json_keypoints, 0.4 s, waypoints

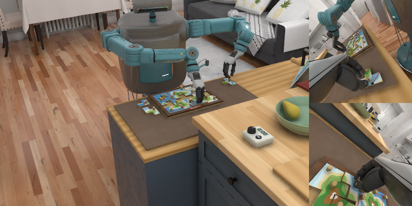R 552 130 52, 1 -3 -100, 100 -4 1, 4, tips 15 35 125, 24 53 125, 6 55 126. L 345 371 60, 0 0 -100, -50 87 0, 18, tips 16 -31 125, 24 -64 126, 6 -63 125. Base. Camera 2191 -370 968, -87 15 -48, 20 98 -6
{"right": {"points": [551.0, 133.0, 172.3, 540.1, 130.4, 52.2, 563.8, 129.5, 52.4], "thumb": [15.5, 35.5, 124.6], "index": [24.3, 53.1, 125.4], "middle": [5.9, 55.4, 126.0]}, "left": {"points": [344.7, 370.8, 179.8, 335.1, 387.3, 59.8, 353.9, 354.4, 59.8], "thumb": [15.6, -30.6, 124.7], "index": [23.7, -63.6, 125.7], "middle": [6.0, -63.4, 125.5]}, "base": [0.0, 0.0, 0.000]}

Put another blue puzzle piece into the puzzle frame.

{"right": {"points": [550.6, 133.6, 170.8, 541.5, 130.9, 50.7, 561.5, 130.2, 50.9], "thumb": [15.9, 40.2, 123.5], "index": [23.8, 51.5, 124.9], "middle": [5.8, 52.3, 124.8]}, "left": {"points": [345.4, 370.9, 179.6, 335.6, 387.5, 59.6, 354.6, 354.5, 59.6], "thumb": [15.5, -30.0, 124.7], "index": [23.7, -63.4, 125.7], "middle": [6.0, -63.2, 125.5]}}
